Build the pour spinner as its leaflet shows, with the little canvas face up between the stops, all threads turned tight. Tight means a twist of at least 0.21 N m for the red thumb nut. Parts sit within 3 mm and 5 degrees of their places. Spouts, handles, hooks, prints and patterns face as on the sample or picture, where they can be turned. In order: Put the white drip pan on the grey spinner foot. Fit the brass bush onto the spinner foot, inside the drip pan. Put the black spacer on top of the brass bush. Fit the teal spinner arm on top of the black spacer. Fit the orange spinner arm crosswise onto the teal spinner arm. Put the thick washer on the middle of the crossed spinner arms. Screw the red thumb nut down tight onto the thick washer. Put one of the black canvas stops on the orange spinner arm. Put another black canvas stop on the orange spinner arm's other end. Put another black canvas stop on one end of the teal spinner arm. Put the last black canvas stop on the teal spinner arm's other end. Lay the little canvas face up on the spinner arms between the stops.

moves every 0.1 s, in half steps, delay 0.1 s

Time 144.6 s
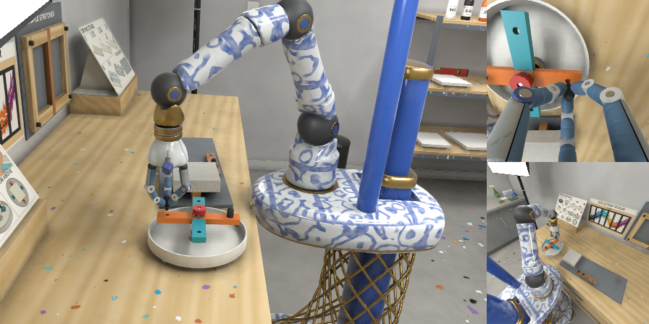C522 R465622493500600499407500538009t500490645i511507645m487506645e529522528

R501510502
R500510503
R498514501
R500516500i469481473m534485473
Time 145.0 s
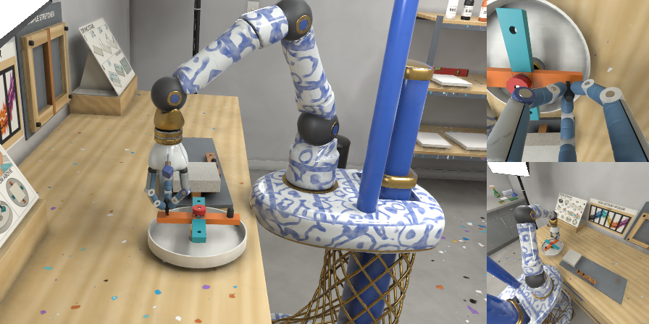C522 R465624493500600500407500538009t500490645i511507645m487506645e528522527

hold
hold
R500502500
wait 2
R500506500
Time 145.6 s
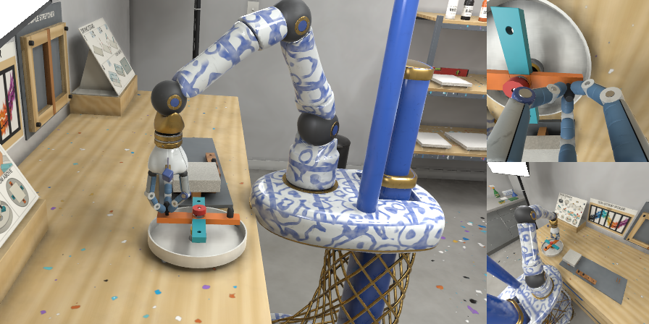C522 R465626493500600500407500538009t500490645i511507645m487507645e528523527

R500512500
R500516500
R500516500
R500518500
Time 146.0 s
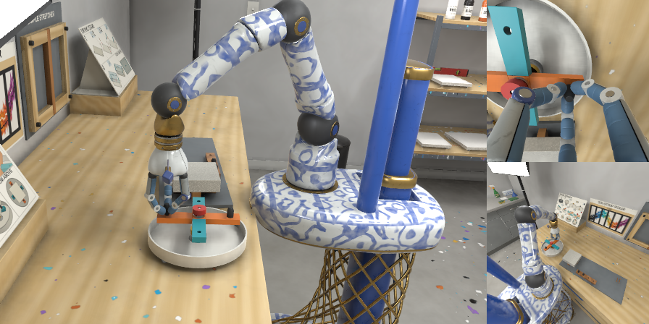C522 R465627493500600500407500538009t500490645i511507645m487507645e527523526

R500516500
R498514501m534486474
hold
Rt500524484i470482475m531483476
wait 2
R500506500
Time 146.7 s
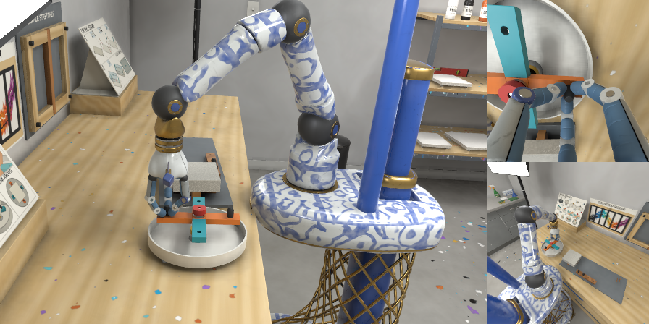C522 R466629493499600499407500538008t500490645i511507645m487506645e527524526

R500500500502500499500t500519488i476486482m525487483
Rt500507496i491495495m509495495
Rt500499500i501500500m501500500
Rt500499500i501500500m499500500
R498502501t500499500i501500500m499501500
